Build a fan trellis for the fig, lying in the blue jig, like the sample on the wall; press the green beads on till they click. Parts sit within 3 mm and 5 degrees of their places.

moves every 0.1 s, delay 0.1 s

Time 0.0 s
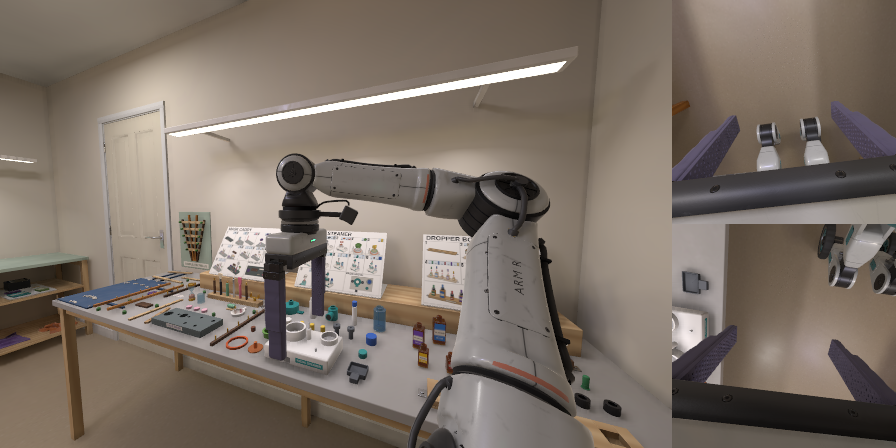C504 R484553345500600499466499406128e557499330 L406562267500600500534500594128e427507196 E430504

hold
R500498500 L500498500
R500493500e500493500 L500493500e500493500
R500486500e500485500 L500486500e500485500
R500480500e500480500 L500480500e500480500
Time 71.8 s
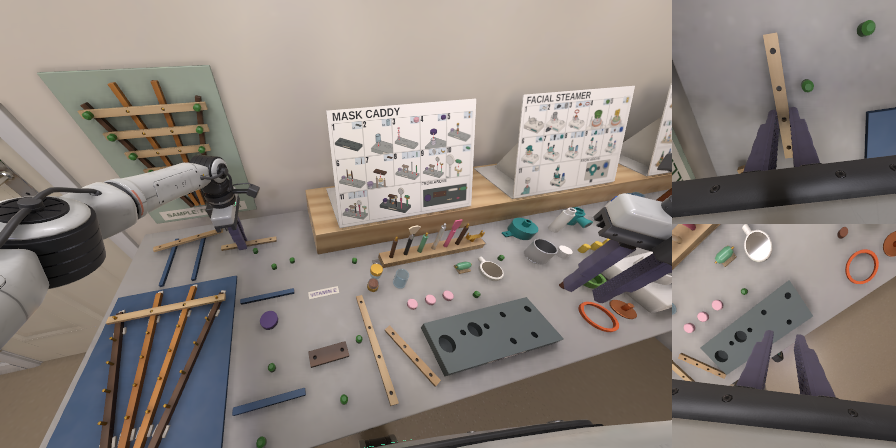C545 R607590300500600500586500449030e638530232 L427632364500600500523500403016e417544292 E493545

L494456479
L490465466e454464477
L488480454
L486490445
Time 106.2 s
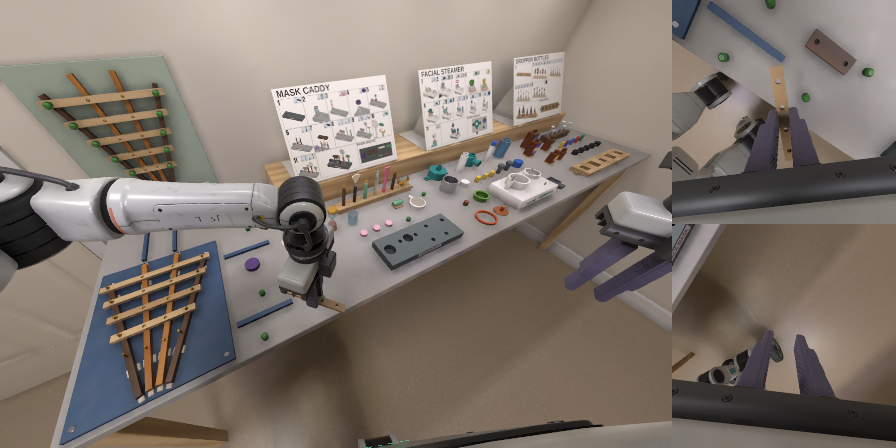C545 R607589300500600500586500449030e638530232 L488616309500600500533500594015e416538291 E493545

hold
L501500500
hold
L500500500
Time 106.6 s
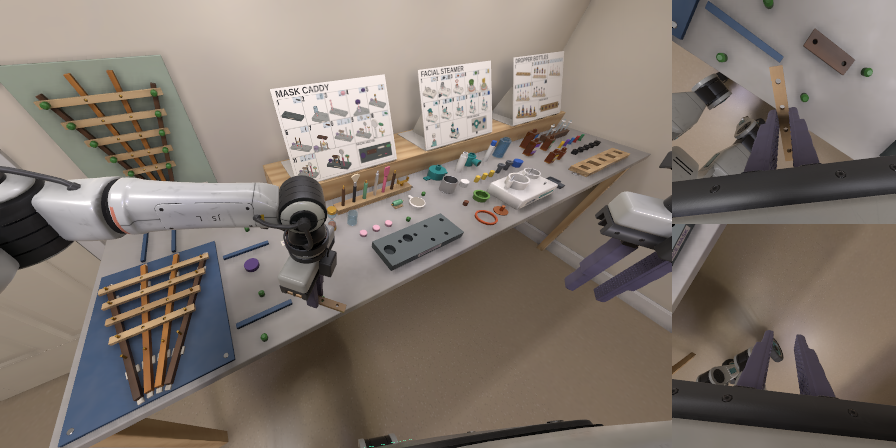C545 R607589300500600500586500449030e638531232 L489616310500600500533500594015e416539292 E493545

hold
hold
L491498498
L480495496500498500500
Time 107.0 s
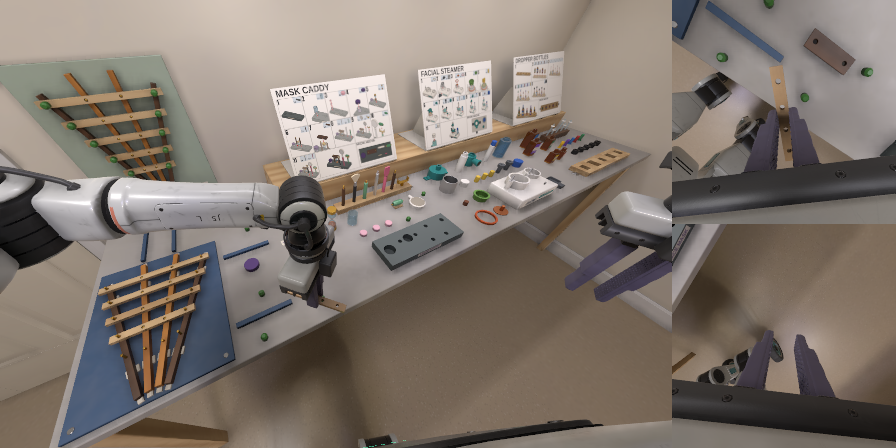C545 R607589300500600500586500449030e638531232 L487615309500600500533500594015e415538291 E493545

L465496492500493500500
L453499489500489500500
L448500488499486500500
L447500488499484500500
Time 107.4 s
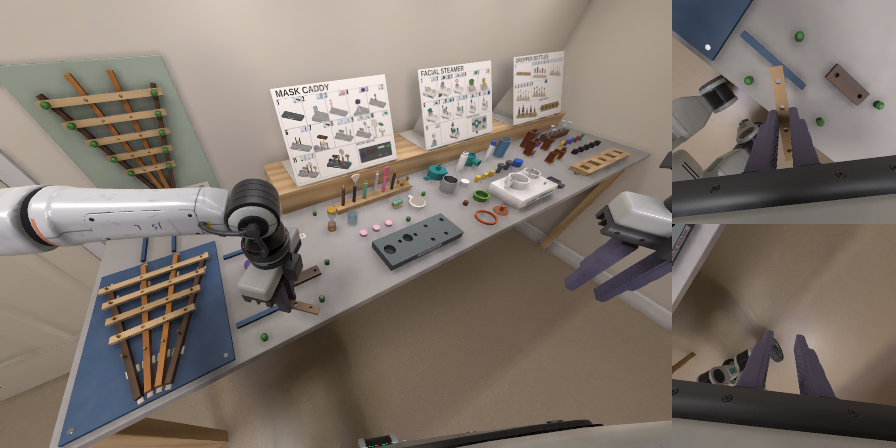C545 R607589300500600500586500449030e638531232 L469614305501600501518499598015e397538282 E493545

L446500488499483501500
L446500488499484501500
L447500489500484501500
L447500489500484500500e466496455
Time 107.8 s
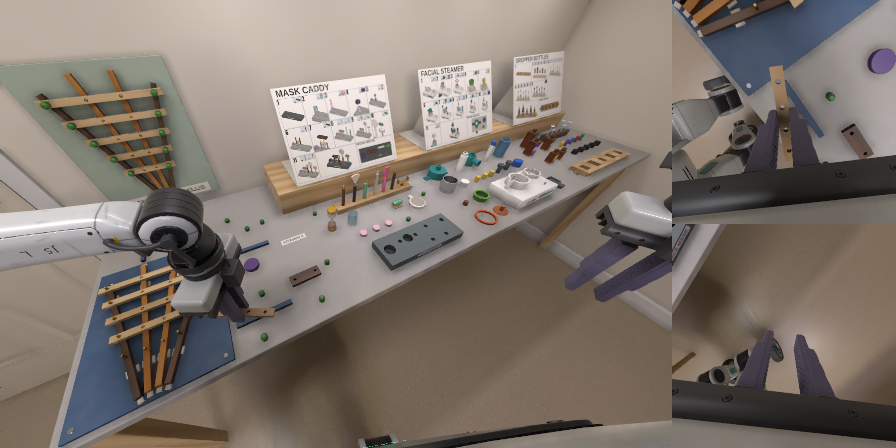C545 R607589300500600500586500449030e638531232 L445614300501600501493499600015e379537265 E493545

L446500488499484500500
L446500488499484500500
L447502488500484501500
L447503488500484501500
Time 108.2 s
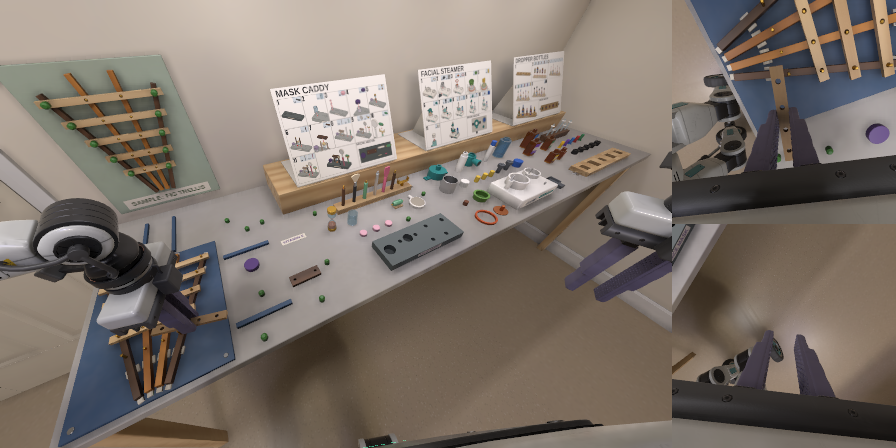C545 R607589300500600500586500449030e638531232 L419615294501600501466500594015e367537242 E493545

L449508489500486501500
L454514490500489501500
L471519494500494501500
L489520498
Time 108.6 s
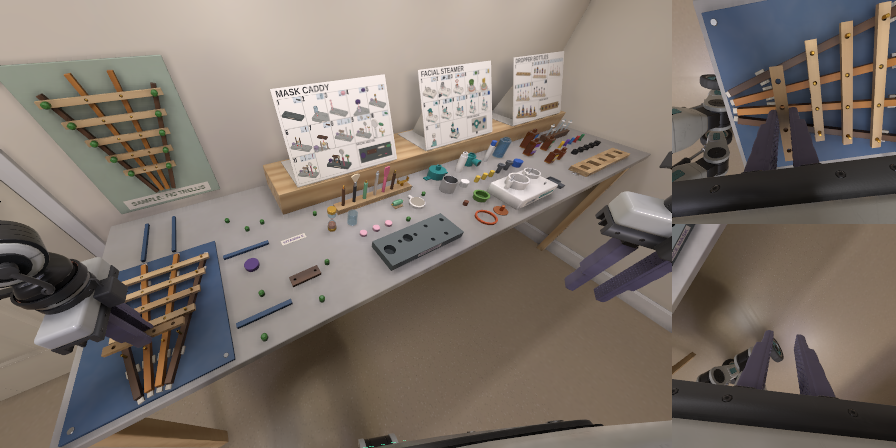C545 R607589301500600500586500449030e638531232 L403620290501600501454500589015e364538227 E493545

L498512500
L500504500500500500500
hold
hold
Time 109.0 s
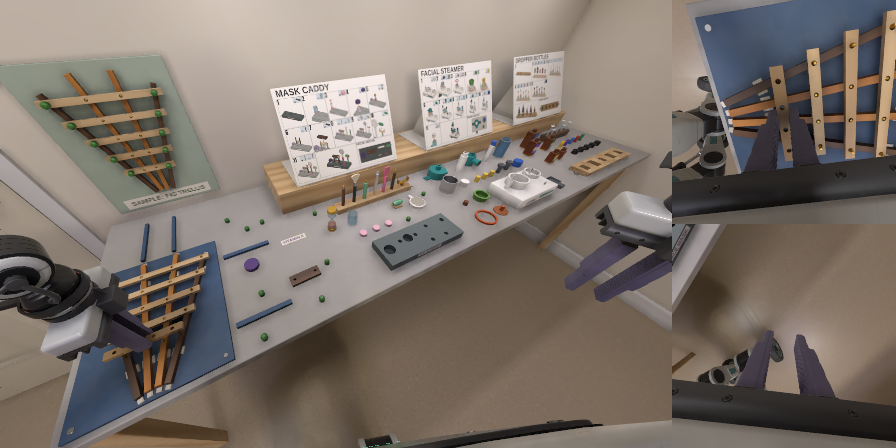C545 R607589300500600500586500449030e638531232 L402623290501600501454500589015e364539227 E493545

L501503500
L502506501
L501507501
L500506500
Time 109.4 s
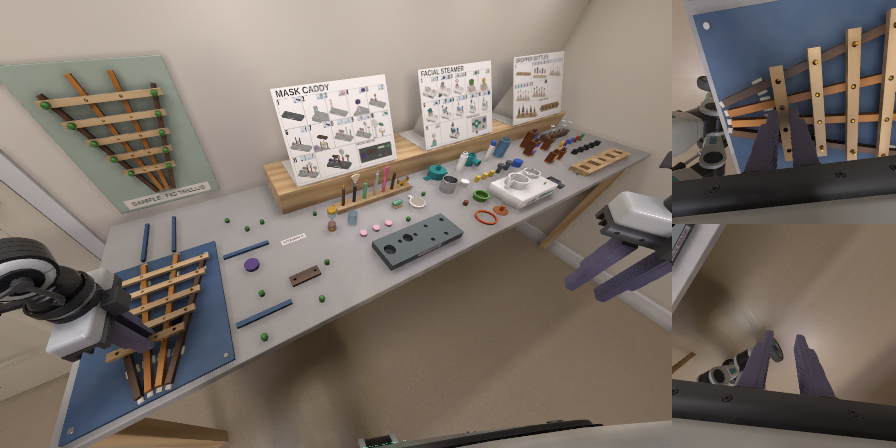C545 R607589300500600500586500449030e638531232 L403625290501600500454500589015e364539228 E493545

L500506500501500500500
L500507500
L500507500
L500506500
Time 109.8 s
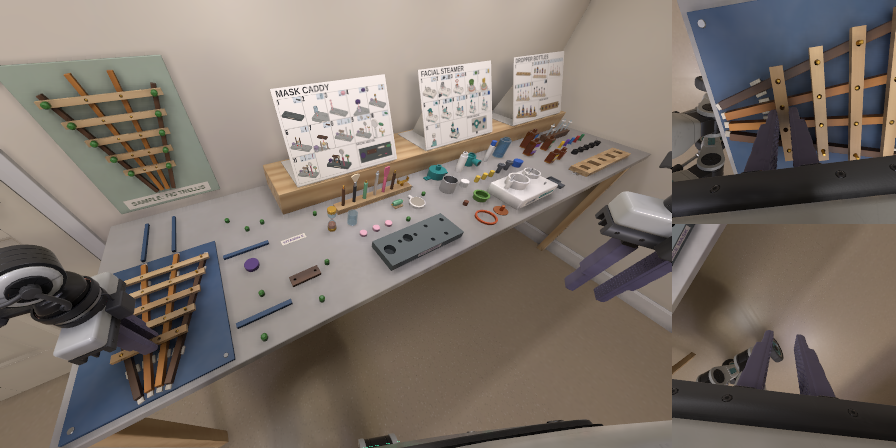C545 R607589300500600500586500449030e638531232 L403629290501600501454499589015e364540228 E493545

L500505500
L500504500
hold
hold
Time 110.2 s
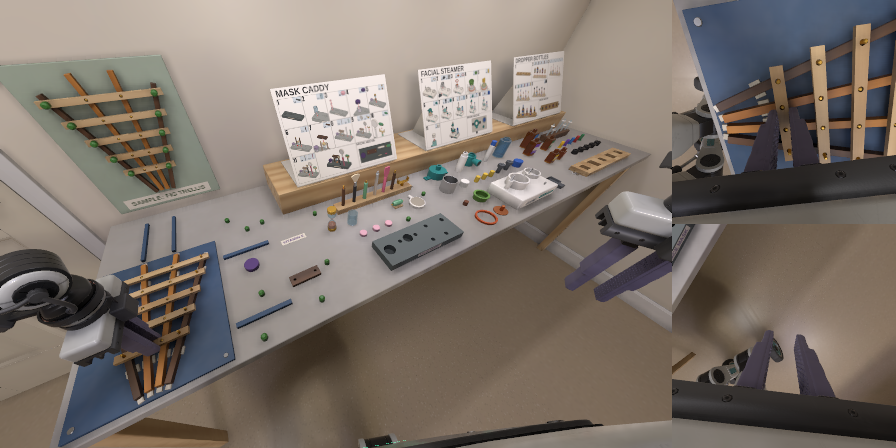C545 R607589300500600500586500449030e638531232 L403630290500600501454499589015e364540229 E493545

L500501500500500500515
hold
hold
hold
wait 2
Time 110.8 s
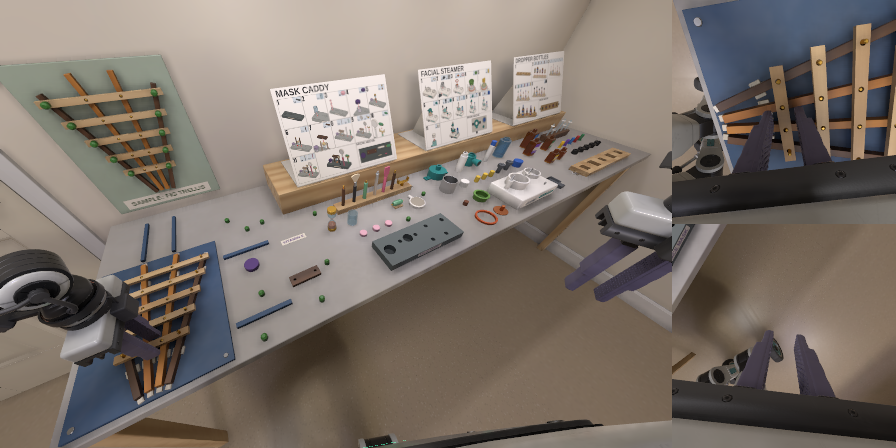C545 R607589300500600500586500449030e638531232 L403630290500600501454499589030e364540229 E493545

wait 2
L500491501
L501481501
L509472500
L520469500e500492508
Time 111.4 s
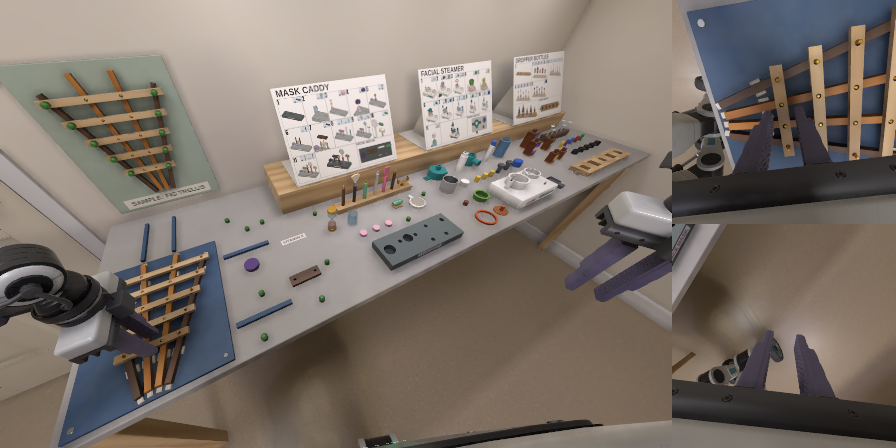C545 R607589300500600500586500449030e638531232 L403625290501600501454499589030e364539228 E493545

L533476503e504493523
L543487504e507496535
L548495504499500500500
L549497504
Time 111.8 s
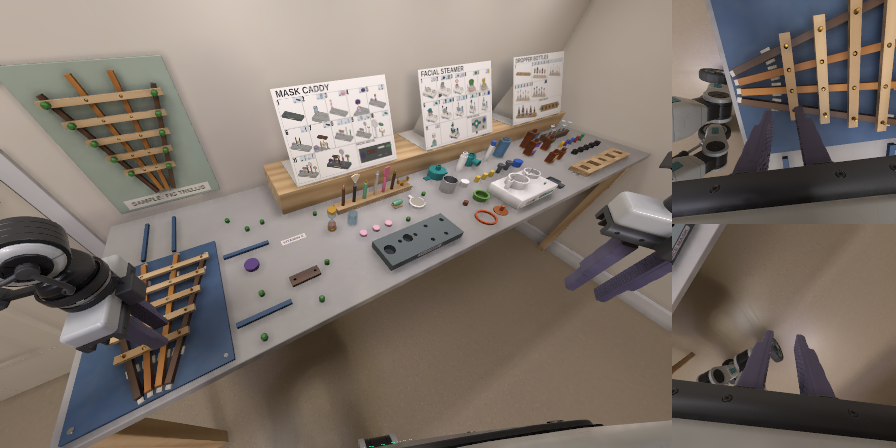C545 R607589300500600500586500449030e638531232 L419616292500600501454499589030e367537241 E493545

L549499504
L549501503
L549502504
L548504504e530503543
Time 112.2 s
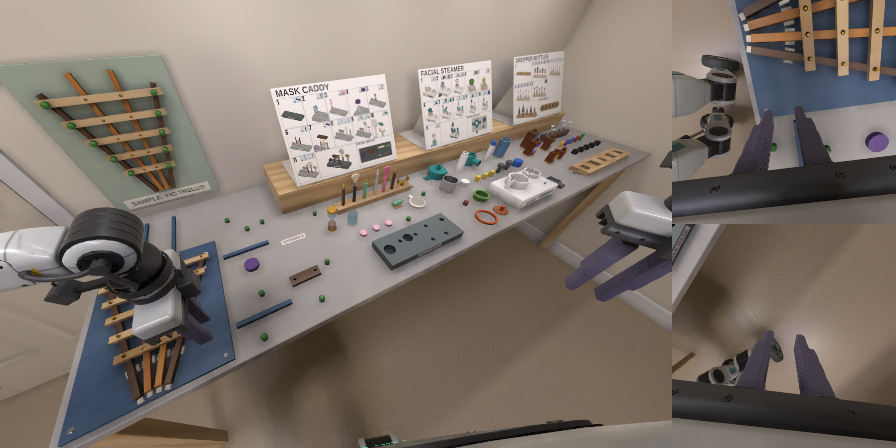C545 R607589300500600500586500449030e638531232 L443616294500600501454499589030e376538261 E493545

L545510504499500499500e531503539
L540516503e531508533
L525520501e520511519
L508519500e507512505
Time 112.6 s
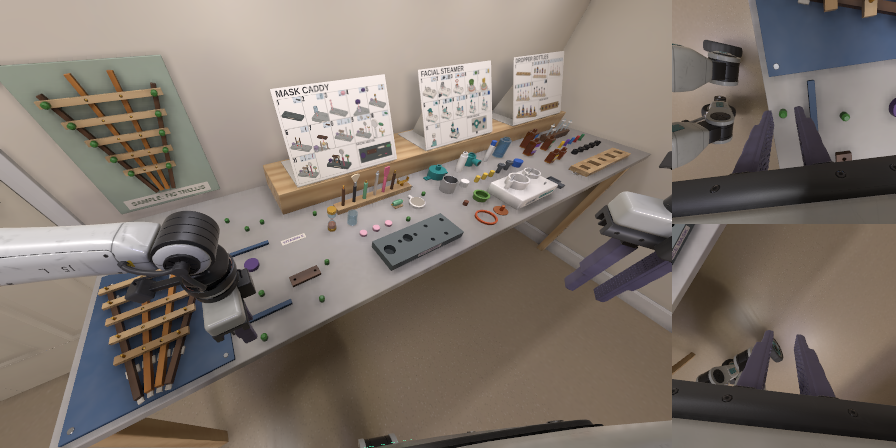C545 R607589300500600500586500449030e638531232 L459621295500600499454501589030e388541275 E493545

L500512500
hold
hold
hold
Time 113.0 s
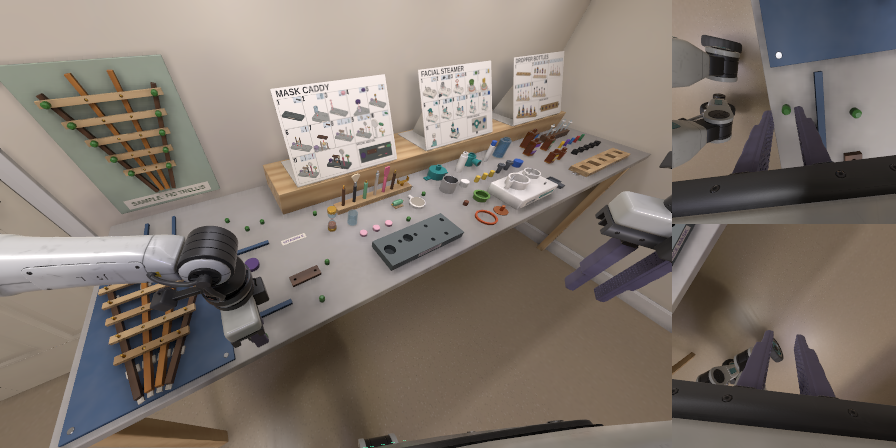C545 R607589300500600500586500449030e638531232 L460625295500600500454501589030e388543275 E493545

L500509502
L500518503
L500522502500500501500
L500520501
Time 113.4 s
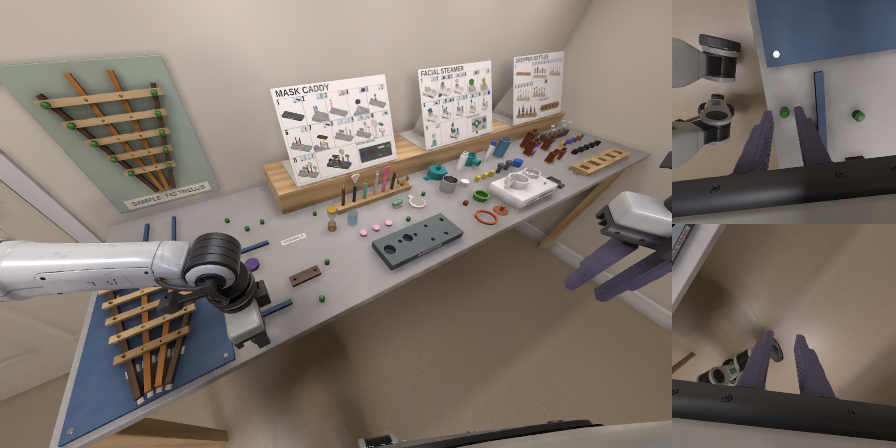C545 R607589300500600500586500449030e638531232 L460633296500600499454500589030e390546276 E493545

L500512500
hold
hold
L500500500500500500470
hold
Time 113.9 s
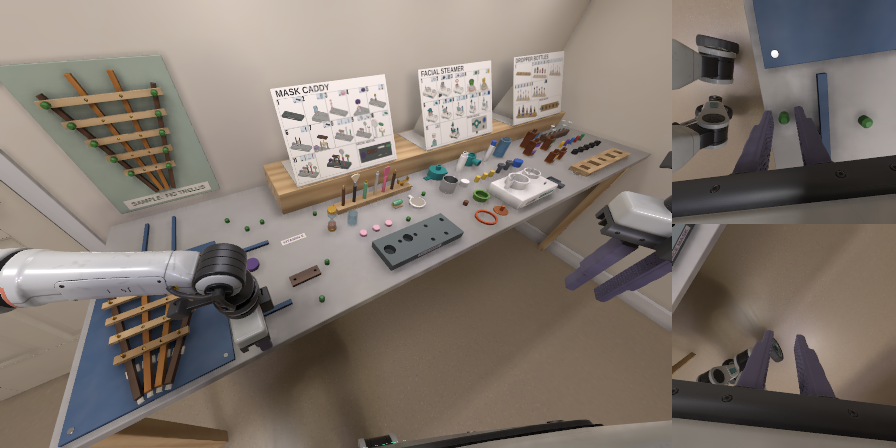C545 R607589300500600500586500449030e638531232 L460635296500600500454500589030e390548276 E493545

hold
hold
hold
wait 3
L500488500
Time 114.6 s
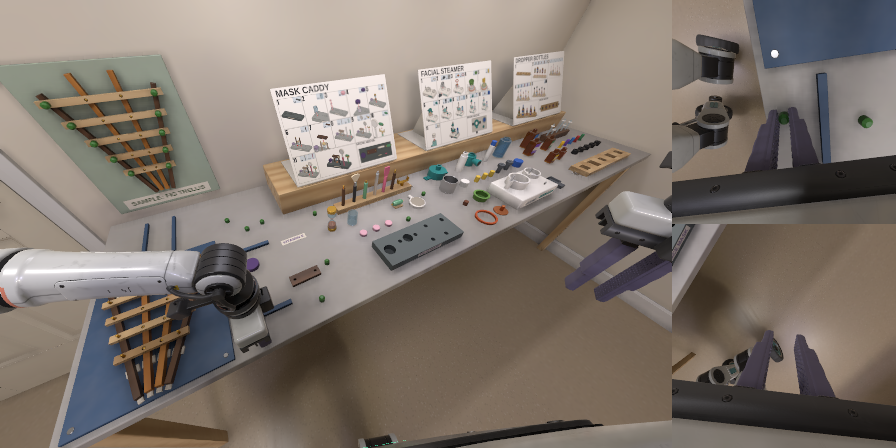C545 R607589300500600500586500449030e638531232 L460635296500600500454500589014e390548276 E493545

L498475500
L490464500
L480459500
L465467499500500500500
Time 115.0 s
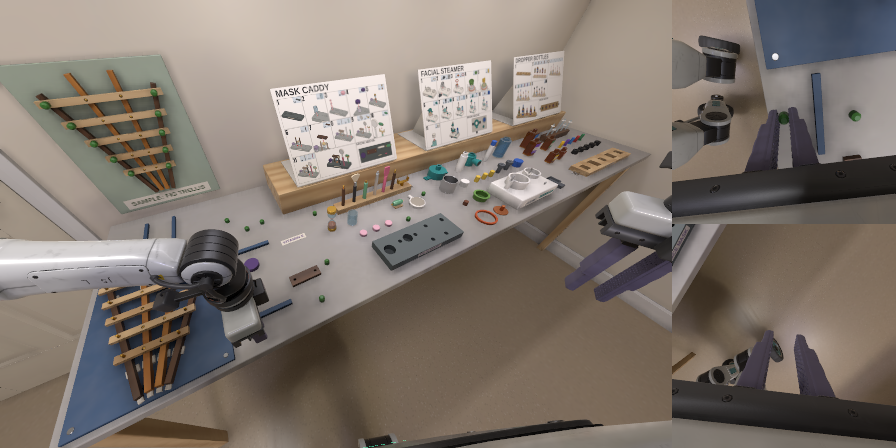C545 R607589300500600500586500449030e638531232 L455620296500600500454500589014e385541272 E493545

L453480499e468485462
L446490499e469491456
L444496499e473496455
L444499499e477498454
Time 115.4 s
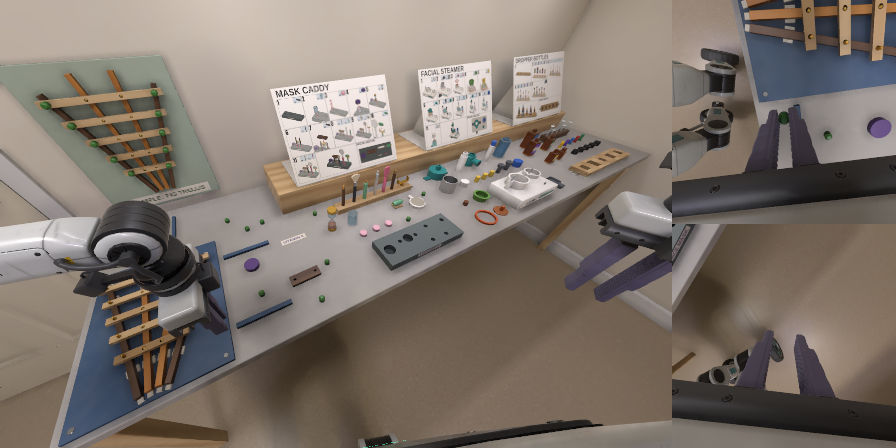C545 R607589300500600500586500449030e638531232 L433614295500600500454500589014e371537253 E493545

L444500499
L444500499
L445501499
L445502500
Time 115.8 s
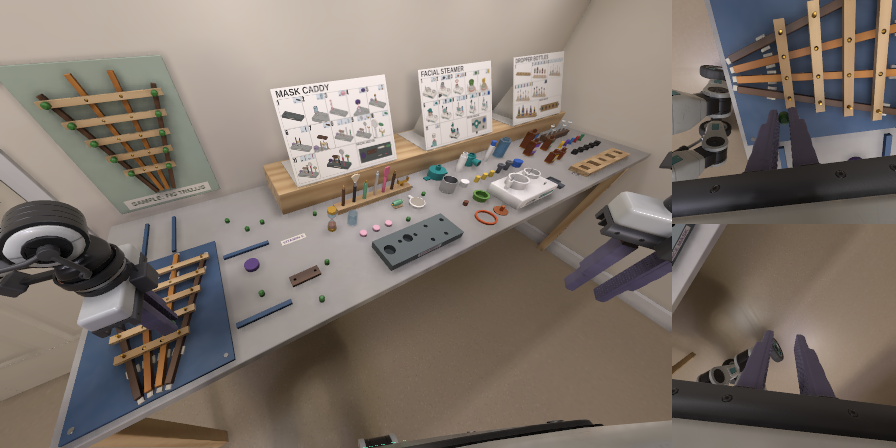C545 R607589300500600500586500449030e638531232 L411614295500600500454500589014e365537234 E493545

L445504499
L447509499
L452514499
L470519500
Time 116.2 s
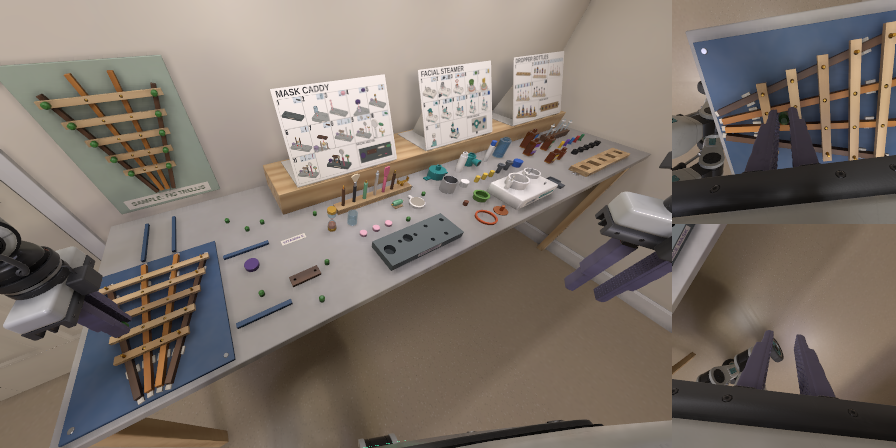C545 R607589300500600500586500449030e638531232 L388617294500600500454500589014e364538224 E493545

L489521500
L499513500
L500504500
hold
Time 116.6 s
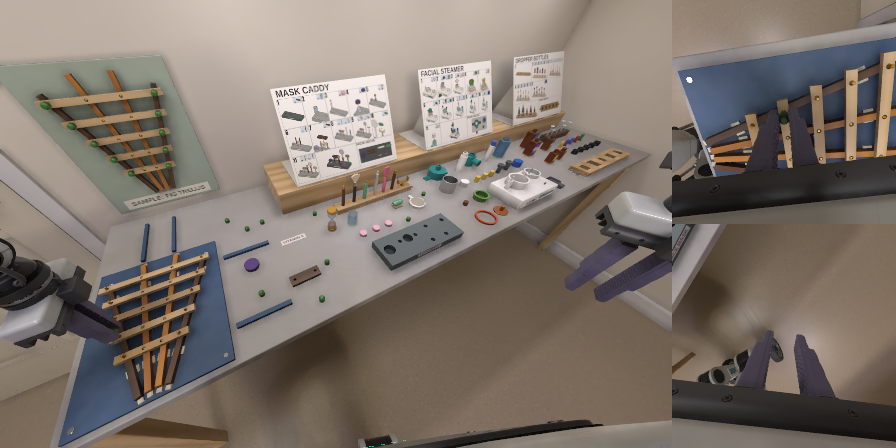C545 R607589300500600500586500449030e638530232 L383624294500600500454500589014e364539224 E493545

hold
L500501500
L500503500
L500504499
L500503500
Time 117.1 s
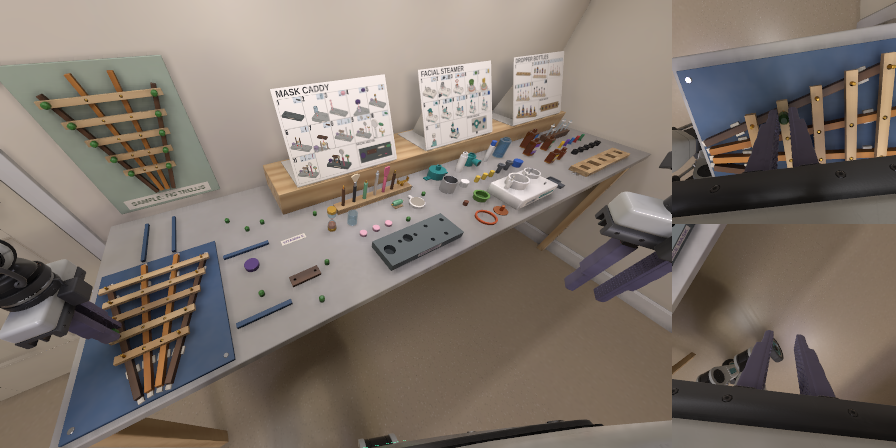C545 R607589300500600500586500449030e638531232 L383625294500600500454500589014e364539224 E493545

L500503500
L500504500
L500504500
L500504500
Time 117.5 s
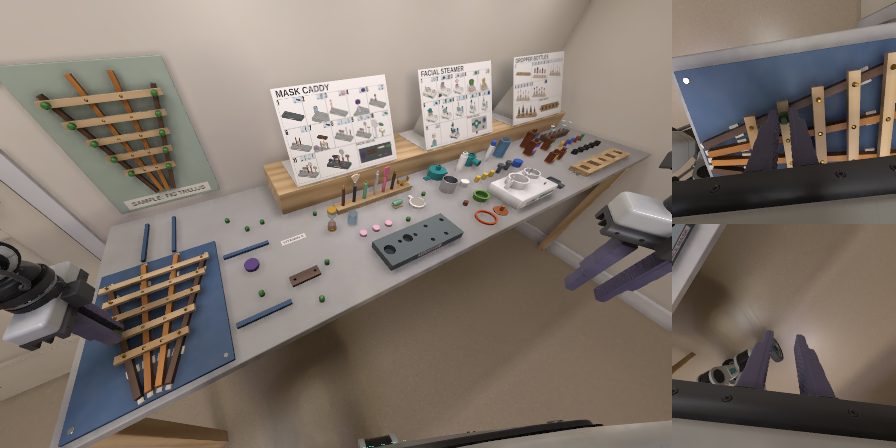C545 R607589300500600500586500449030e638531232 L383626294500600500454500589014e364539224 E493545

hold
hold
hold
L500502500
L500505500
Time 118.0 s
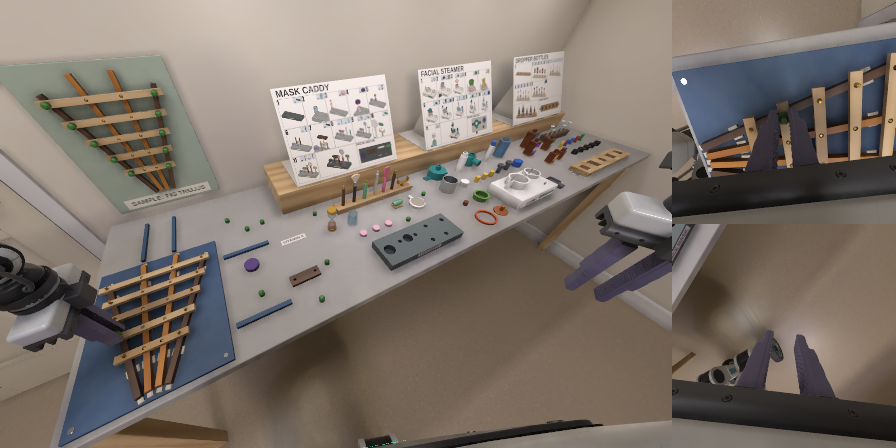C545 R607589300500600500586500449030e638531232 L383627294500600500454500589014e364539224 E493545

L500506500
L500507500
hold
hold
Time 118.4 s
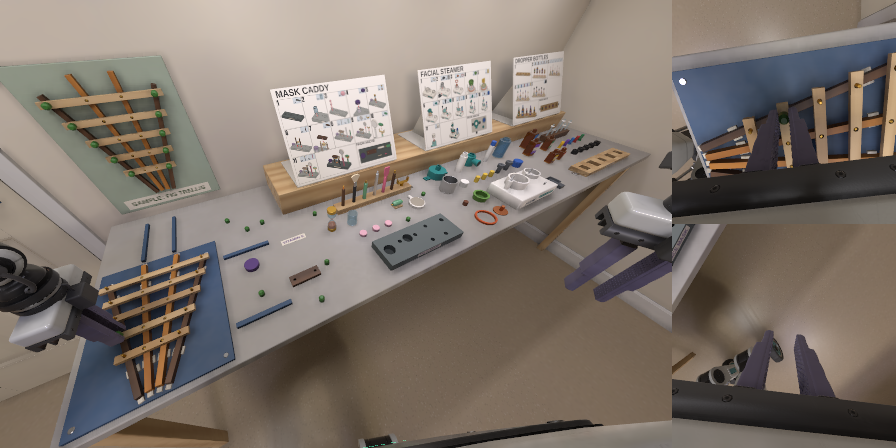C545 R607589301500600500586500449030e638531232 L382628294499600500454500589014e363539225 E493545

hold
L500503500
L500500500
L500498500
L500497500
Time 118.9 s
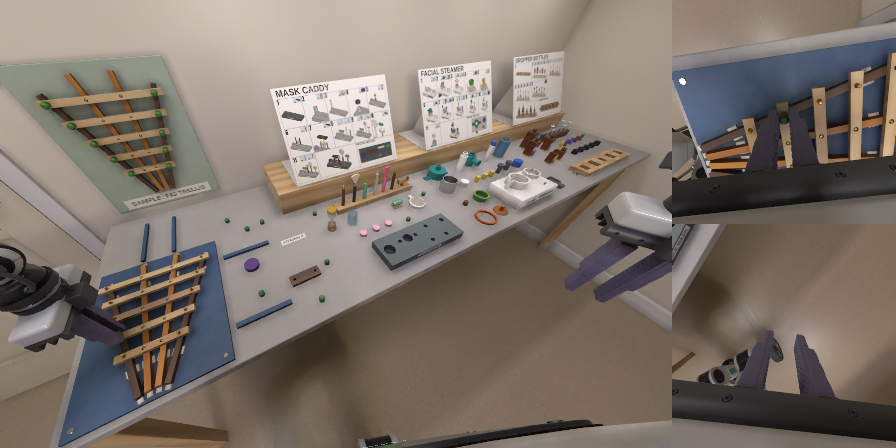C545 R607589300500600500586500449030e638530232 L383627294500600500454500589014e364539224 E493545

hold
hold
L500499500
hold
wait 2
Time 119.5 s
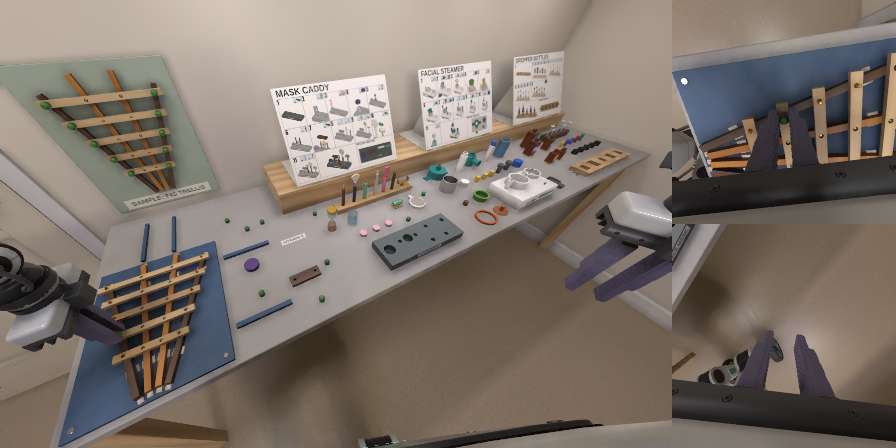C545 R607589300500600500586500449030e638531232 L383627294500600500454500589014e364539224 E493545

L500502500
L500503500500500500516
hold
hold
hold
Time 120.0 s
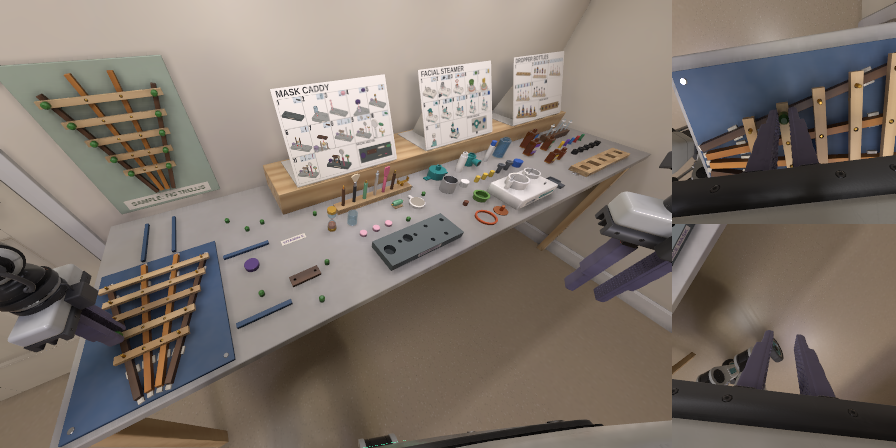C545 R607589300500600500586500449030e638531232 L383628294500600500454500589016e364539224 E493545

hold
hold
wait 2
L500490500
L502479501
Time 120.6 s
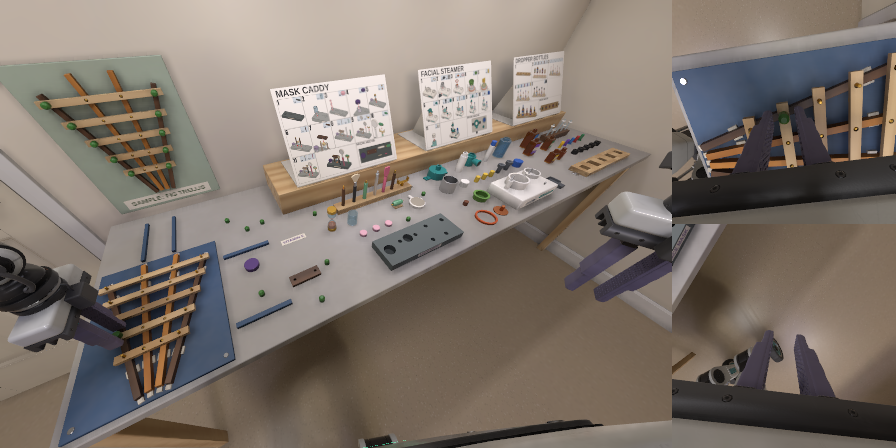C545 R607589300500600500586500449030e638531232 L383627294500600500454500589030e364539224 E493545

L513473505
L526473510
Re500500499 L538481515e503494525
L545490518e505495536
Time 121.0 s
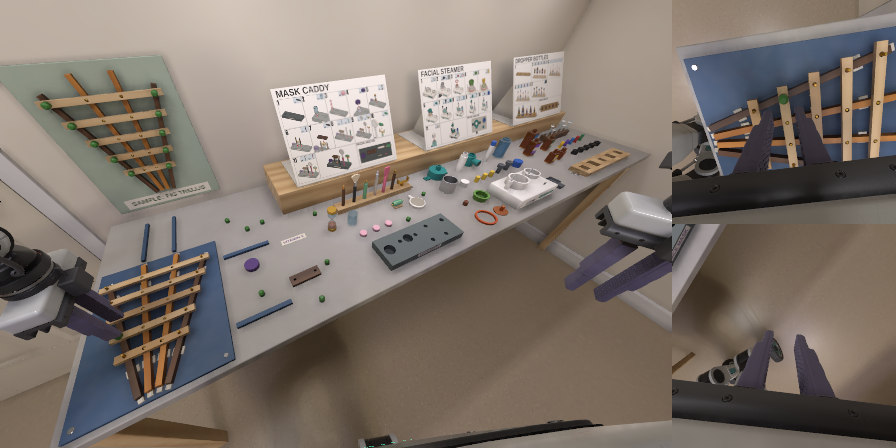C545 R607589300500600500586500449030e638531232 L390616297500600500454500589030e364537230 E493545

L548496519e508497539
L549500519e511499541
L549500519e514499542
L548500519e517499541
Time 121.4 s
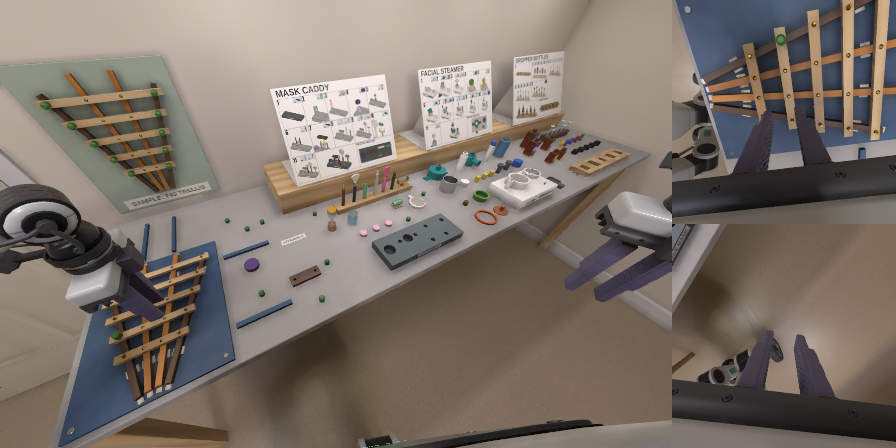C545 R607589300500600500586500449030e638531232 L411615306499600500454500589030e369536248 E493545

L548500520
L549500520
L549502519
L548505518
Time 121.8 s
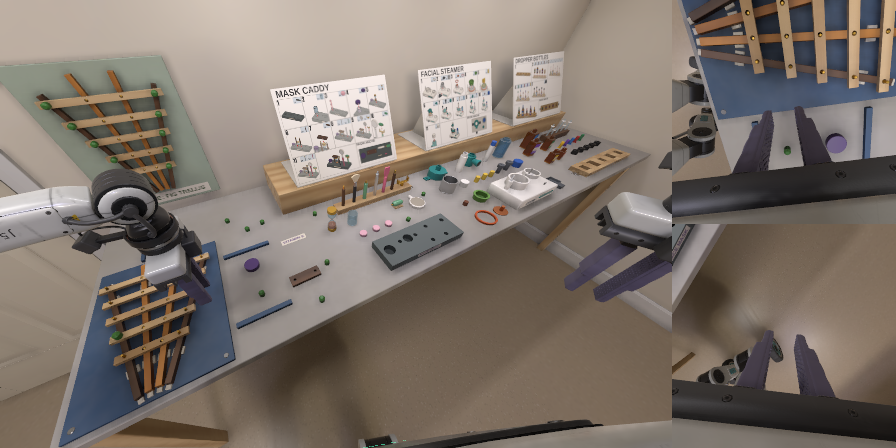C545 R607589300500600500586500449030e638531232 L433615314499600500454500589030e380537266 E493545

L545511518
L540517516e529506528
L524522510
L509522504
